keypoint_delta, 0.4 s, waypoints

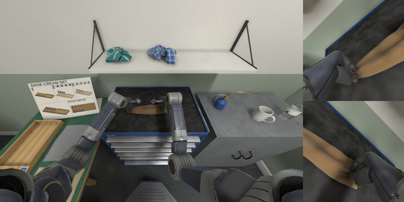R 78 572 481, -4 100 -1, -14 0 99, 0, tips 16 44 121, 21 58 125, 4 55 124, -12 53 122, -28 55 109. L -153 572 472, 3 100 0, 0 0 -100, 0, tips 15 -35 125, 22 -51 126, 4 -50 125, -13 -47 122, -27 -49 110. Base. Head 0 46. Camera 1549, 0 72 70, 100 0 0

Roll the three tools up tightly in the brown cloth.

R501493499500501505500500505t500508497i499493497m501498499r500500500l500500500 L499495498501500510501499501t502479493i498512495m501504498r500499500l500500500 B500500500
